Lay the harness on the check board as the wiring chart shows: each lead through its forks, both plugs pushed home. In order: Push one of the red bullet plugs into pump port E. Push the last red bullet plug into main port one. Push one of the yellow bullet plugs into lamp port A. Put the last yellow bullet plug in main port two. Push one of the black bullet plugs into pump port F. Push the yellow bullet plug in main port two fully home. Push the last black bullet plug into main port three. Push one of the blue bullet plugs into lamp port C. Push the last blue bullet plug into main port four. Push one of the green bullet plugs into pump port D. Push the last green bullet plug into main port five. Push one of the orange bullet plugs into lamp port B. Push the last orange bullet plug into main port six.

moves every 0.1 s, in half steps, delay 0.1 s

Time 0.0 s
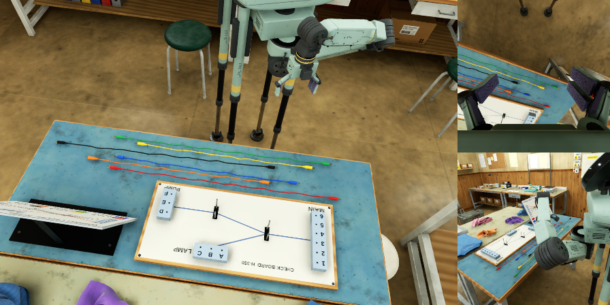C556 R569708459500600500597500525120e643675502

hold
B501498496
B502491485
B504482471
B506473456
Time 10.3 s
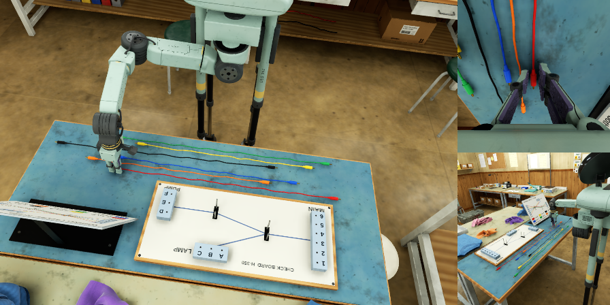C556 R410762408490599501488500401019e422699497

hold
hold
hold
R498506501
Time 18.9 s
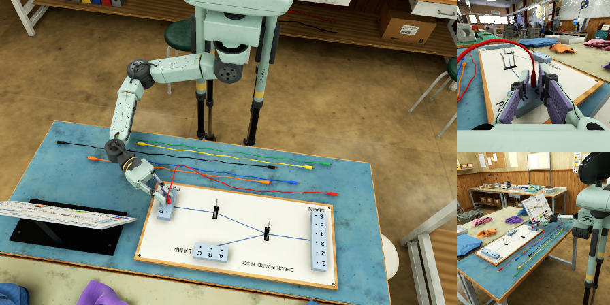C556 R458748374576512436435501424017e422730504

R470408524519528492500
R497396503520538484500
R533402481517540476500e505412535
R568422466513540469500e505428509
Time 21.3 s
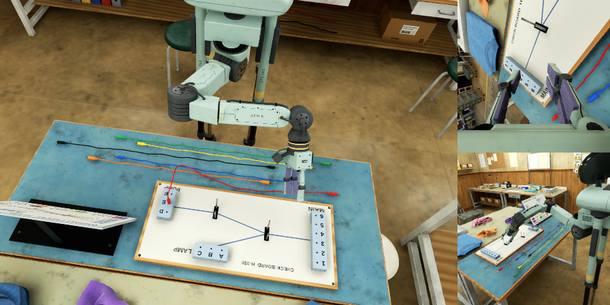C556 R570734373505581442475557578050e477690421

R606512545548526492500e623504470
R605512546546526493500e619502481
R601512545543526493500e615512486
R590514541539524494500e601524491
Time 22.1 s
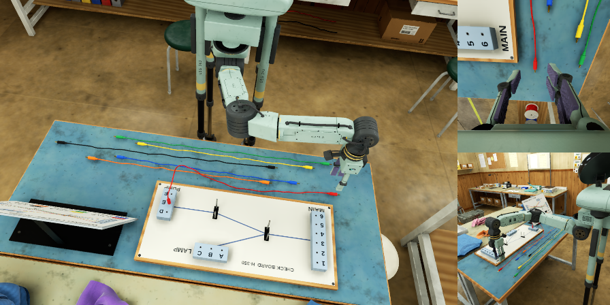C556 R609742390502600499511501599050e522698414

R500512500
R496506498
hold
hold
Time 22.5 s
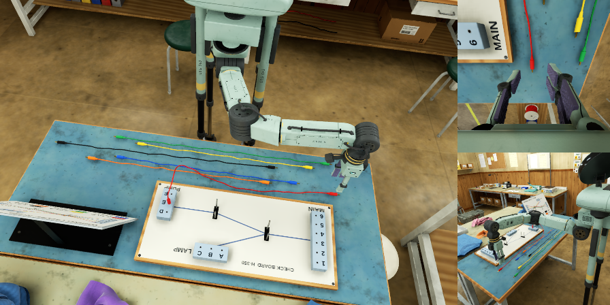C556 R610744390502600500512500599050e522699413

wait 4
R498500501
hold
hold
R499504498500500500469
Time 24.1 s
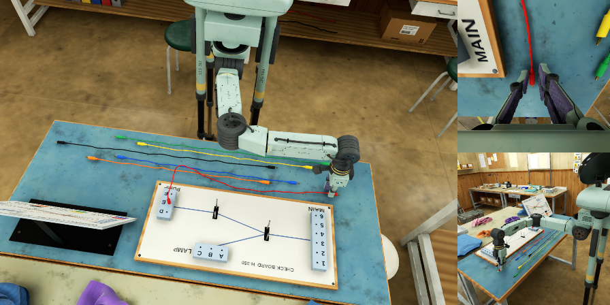C556 R607762390510599499511500599019e513709411

R500500500
R500500500502500499481
hold
R500500500500500500500
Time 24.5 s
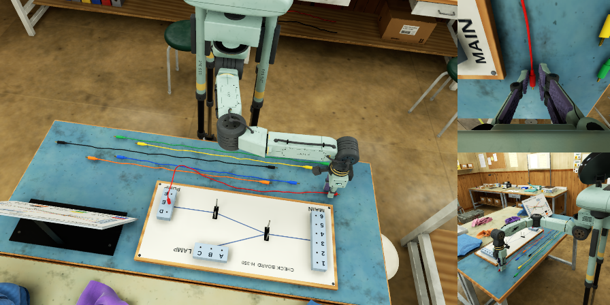C556 R607762390511599499511500599018e513709411

hold
hold
hold
hold
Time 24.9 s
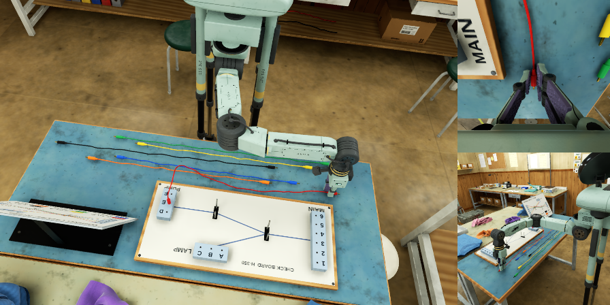C556 R607762390511599499511500599011e513709411

hold
hold
hold
R489474499500492500500
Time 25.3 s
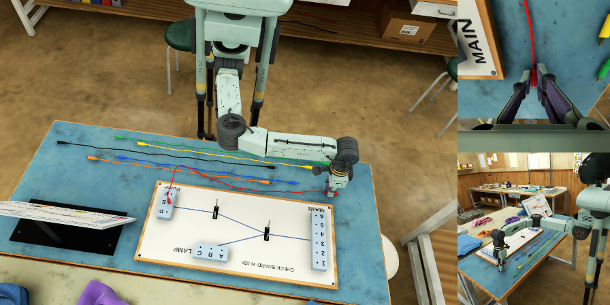C556 R607762390511599499511500599010e513709411

R473452499500486497500
R432456496500480497500e431480504
R390470491500474497500
R362480488500472497500
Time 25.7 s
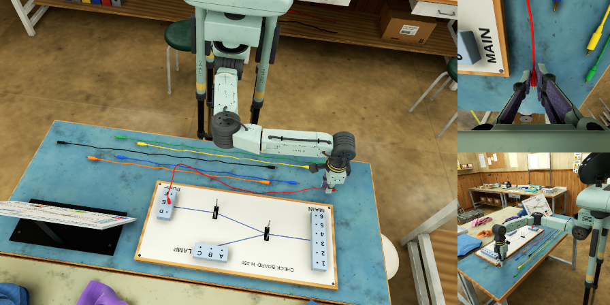C556 R598754390512599500499501600010e500706412

R349480488503470497500e365508530
R345480489503468497500e372506539
R342478489502468499500e377510548
R344480492500472500500e389510554
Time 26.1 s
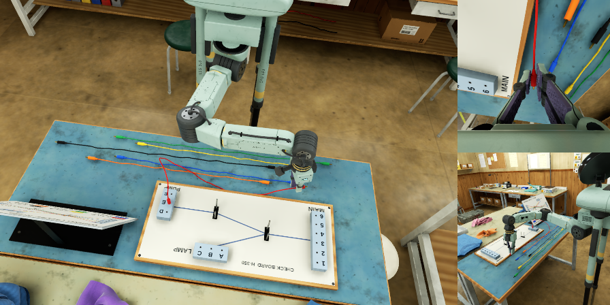C556 R570751388515599502480501598010e478708418

R346478494501480502500e397506560
R344476498501496504500e405498567
R345472499499510506500e406474578
R352472502501516507500e416456584
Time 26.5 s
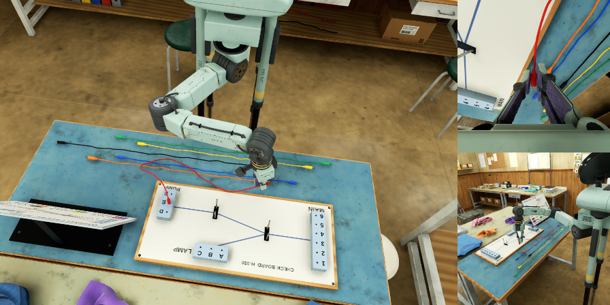C556 R534745387514599504469501595010e450708435

R365474496501516507500e436464573
R400480465501514504500e472480535
R439482431500512503500e508486494
R468484413500510503500e532486466
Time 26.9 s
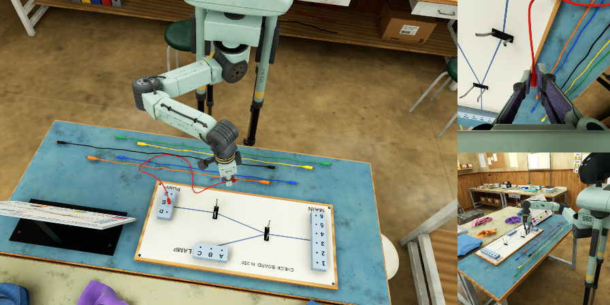C556 R510740384512599502478500598010e442703444

R484492410498508504500e541486459
R514518435498510507500
R541542459497514513500
R561554474497518515500
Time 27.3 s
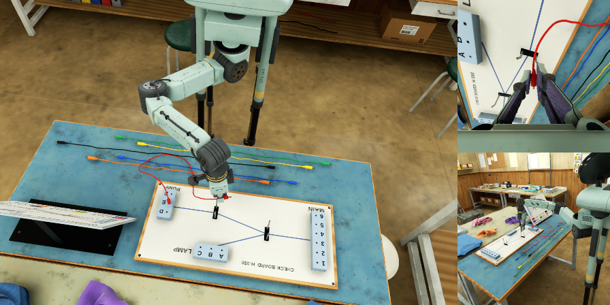C556 R508741367508600502486499599010e452702435

R569546475496520514500
R574512461496522508500e567488453
R577478445500524503500e585476449
R580460440500524500500e596472450
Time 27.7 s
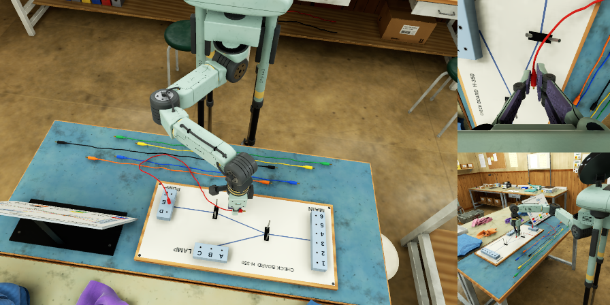C556 R521748361500600500499500600010e461702427

R583464443497516500500e597478458
R591476460497498500500e592488464
R592490480498482501500e583496472
R591500491500472500500e573502479
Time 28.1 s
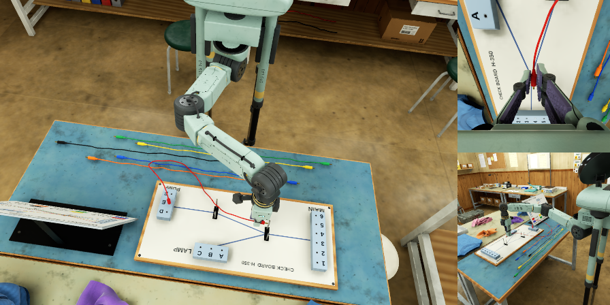C556 R541740350500600501507499600010e486697417

R587512494499468498500e567508481
R569540496499466498500e546522486
R550564498497466500500e527532489
R556560496496474498500e531528490
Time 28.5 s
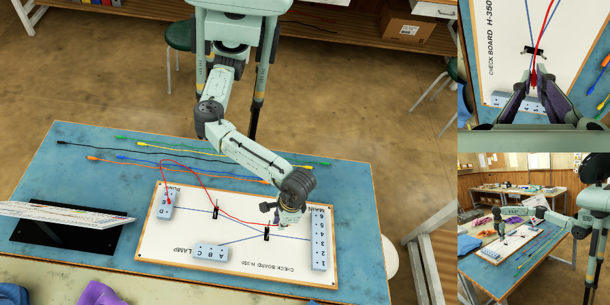C556 R557746348500600500484500599010e497701413

R575534494490484498500e541518493
R598498490474492493500
R612476486460498489500
R630476485452500485500
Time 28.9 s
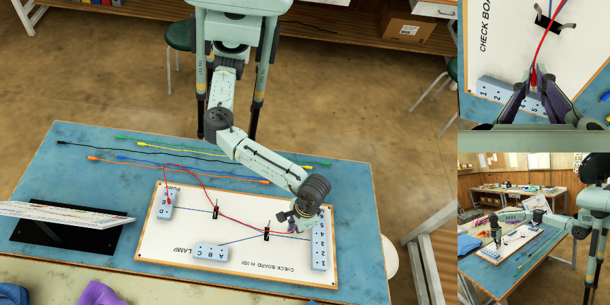C556 R574751347503599488473513596010e505703412

R642486485449500485500
R654494483452500485500e570500500
R647492481456498490500e586496505
R597490480453486502500e553490506
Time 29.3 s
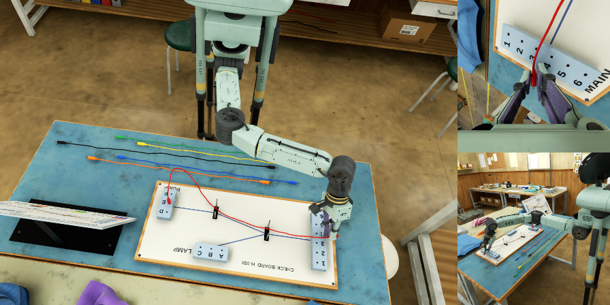C556 R600748344511591459476542587010e514703412

R538490480450474518500
R485490479450464530500
R458490480453462538500
R448490480453460541500
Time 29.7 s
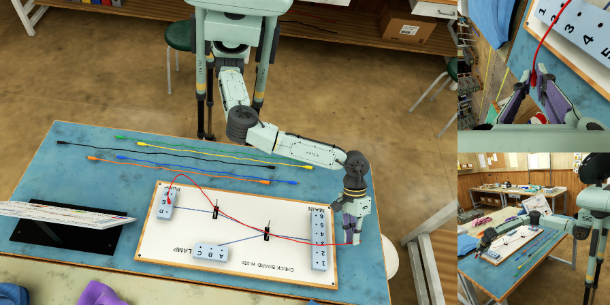C556 R611746339512573433457565563010e519700413

R448490483453460543500e437466508
R449490482453460543500e441466509
R449490482453460543500e442470511
R449492482453460543500e440476512
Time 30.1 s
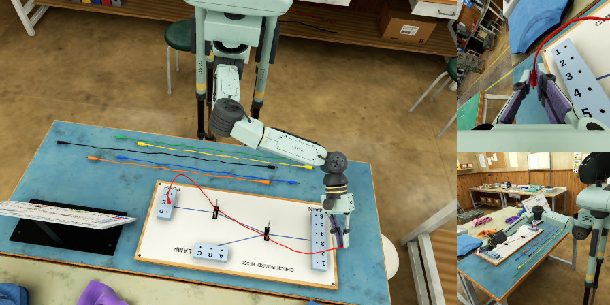C556 R599744335516547414421559517010e504692414

R451492483453460543500e439480514
R453492484456460541500e435496512
R453492484456462538500
R461492483461466534500
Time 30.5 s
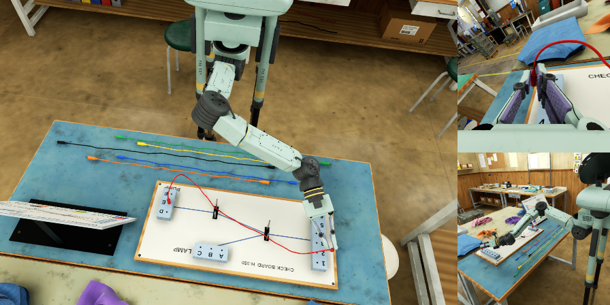C556 R589742332531525408408530476010e490691417

R471494480467470529500
R479502481475478523500
R486512483480484516500
R491516489489492509500
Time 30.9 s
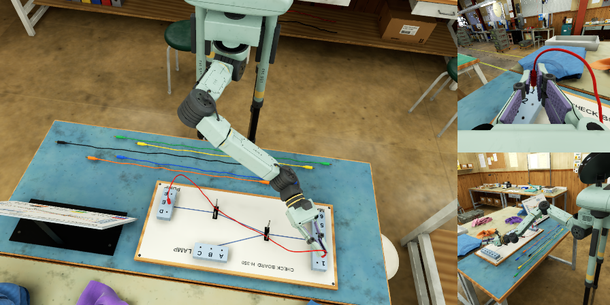C556 R583741328544513411410506456010e484692418

R498512494497496503500
hold
R500504500500500500500
hold
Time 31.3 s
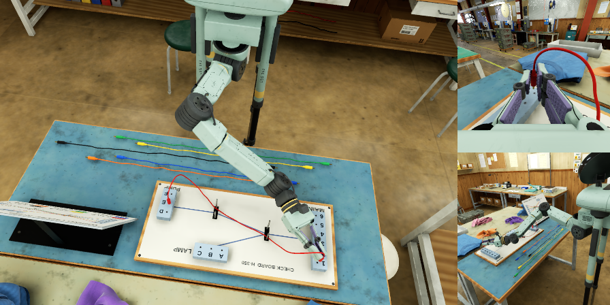C556 R582744327548511413412500452010e483695418

hold
hold
R502504499504500502500
R500510497508500504500
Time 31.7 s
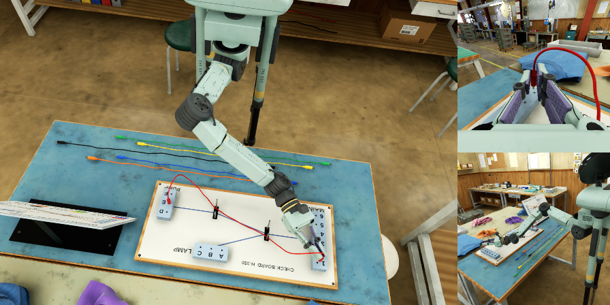C556 R582745327547512413412500452010e483695418

R499512498
R499510498
R499510498501500502500
R499510498
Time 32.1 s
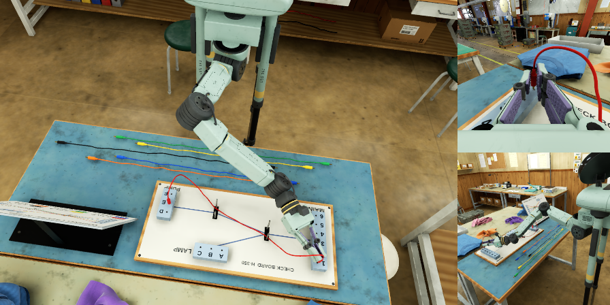C556 R582747326547514413412501452010e484694418

R500512500
R500514500
R501512502
hold
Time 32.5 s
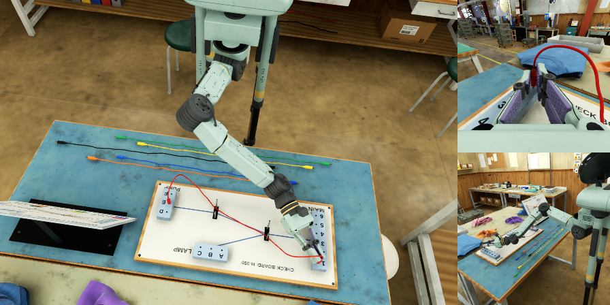C556 R582748326547514413412500452010e484696417

hold
R501510502
R501514502
hold
hold
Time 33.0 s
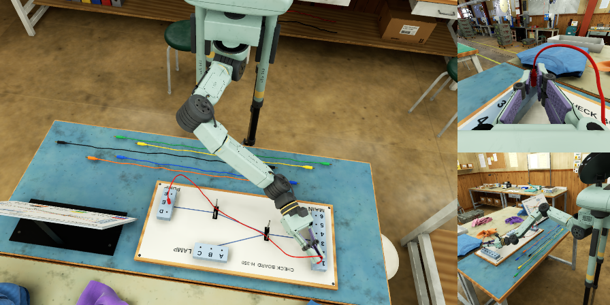C556 R582749326547514413412500453010e484697417

hold
R503518500
R503524500
R503530500
R502534499
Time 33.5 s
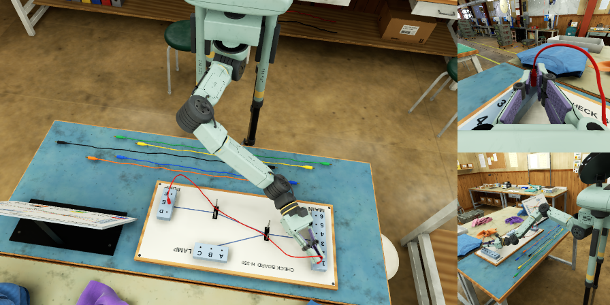C556 R582749326547513413412500453010e484698417

hold
hold
R502510499
R503496500
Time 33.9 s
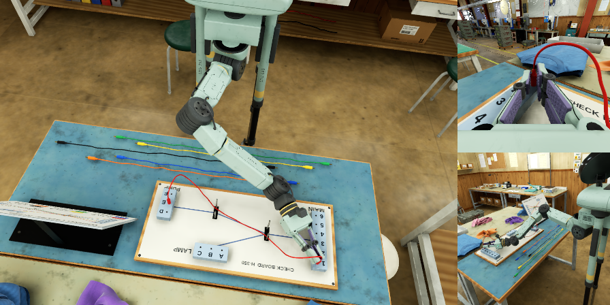C556 R582750326547512413412500453010e483699417

R503492500
hold
hold
R501504502
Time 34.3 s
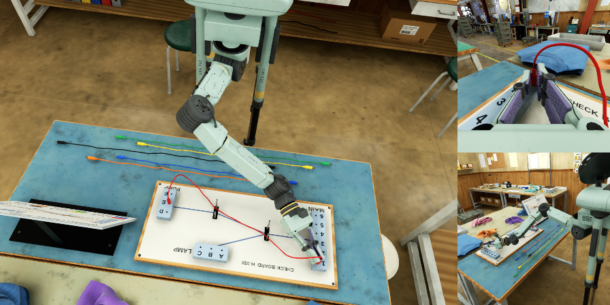C556 R582750326547516413412500452010e484696417

R500514503e505510496
R500522503e500514497
R501528502e500514497
R501528502
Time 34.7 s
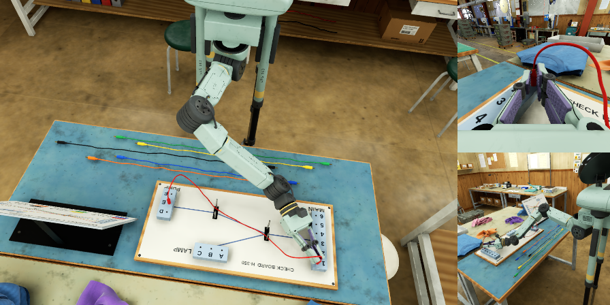C556 R582750326547513413412500453010e484698417

hold
hold
R501514502
R501502502
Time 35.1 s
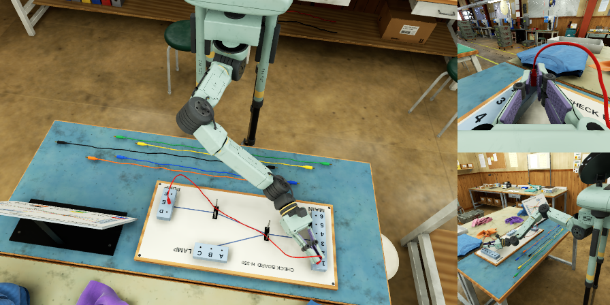C556 R582750326547512413412499453010e484699417

R501498502
hold
hold
R501498502500500500510
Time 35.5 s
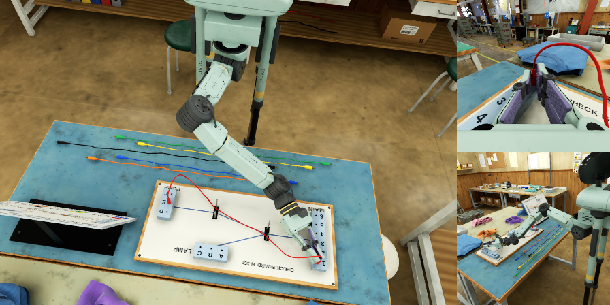C556 R582750326547515413412500452010e484696417

R501498502499500498506
hold
R499502498
R496492508502498496500
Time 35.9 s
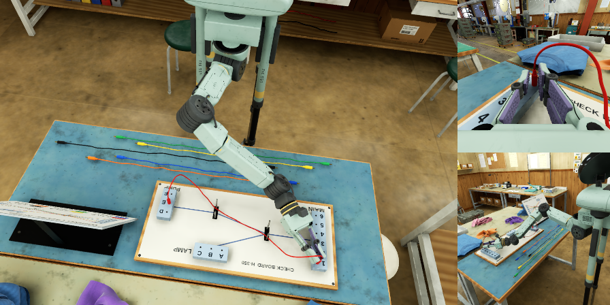C556 R582750327547514413412500452016e484697417

R493474526502496493500
R482448541506494485500
R469420548510488474500
R450406553515482467500
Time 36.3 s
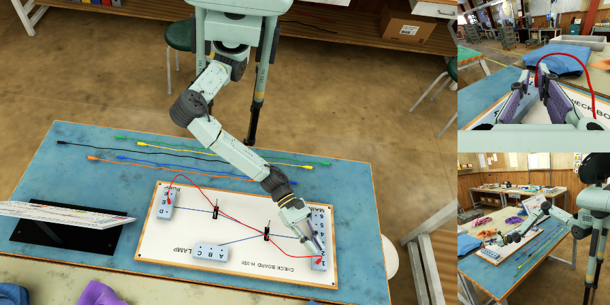C556 R578740334553513416415512449016e474692422

R432404555519478469500
R417416562522472480500
R406438568522468490500
R398456575522466498500
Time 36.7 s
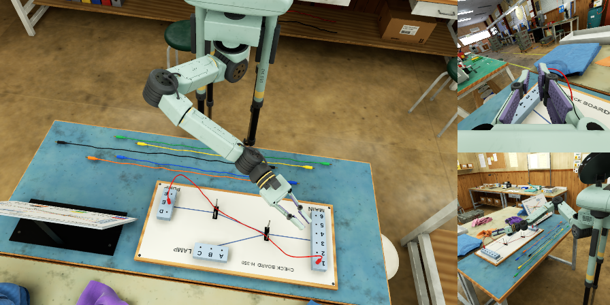C556 R565724345566514427427531440016e455689436

R392468580522464505500
R393476584519462513500
R393484584514462517500
R393490584511464520500
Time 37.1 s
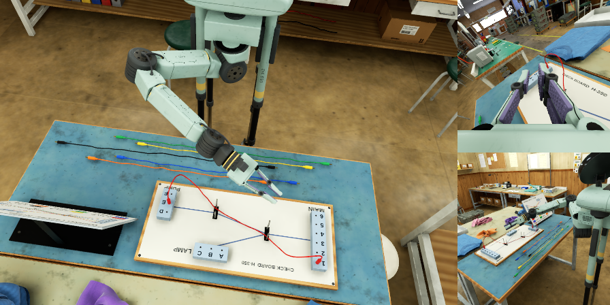C556 R540717364582530451443537427016e433688464

R390494587508466522500
R391498588505466525500
R390504587503468526500
R392508585503470529500e490486570
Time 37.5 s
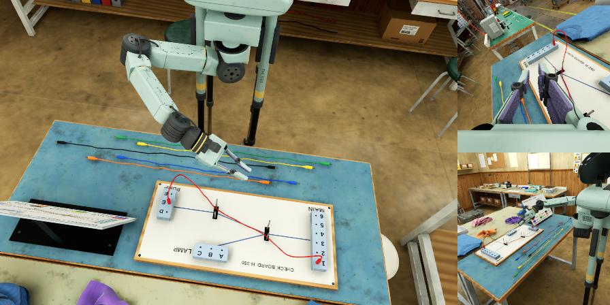C556 R520717380584544469453532418016e428688478

R390512587501470530500e496478568
R387516586500472531534
R386520585499472534500e495498558
R386524582501474536500e493512552
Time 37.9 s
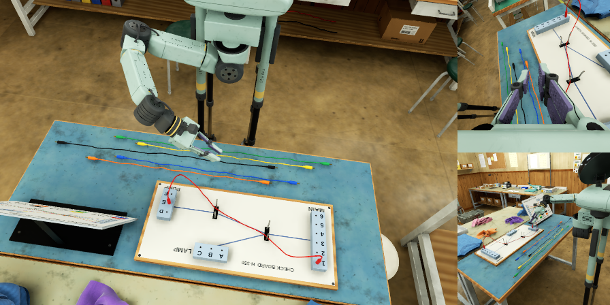C556 R494720401576564486465521409023e426685497

R385526578499474537500e498504551
R387530574497476538500e504488553
R384532573499478540500e504494553
R385534570498482542500e502510550
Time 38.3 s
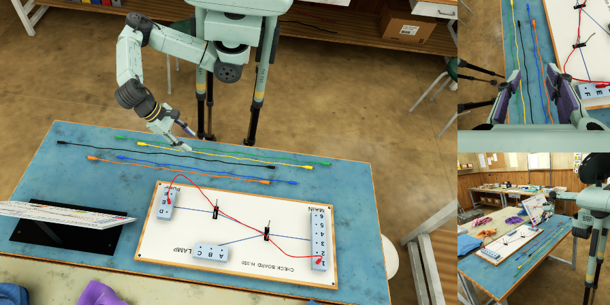C556 R471726416558581495476511404050e426686509

R382538564498484545500
R381540563499484550500
R384538558500486551500
R391538553500490551500e520476550
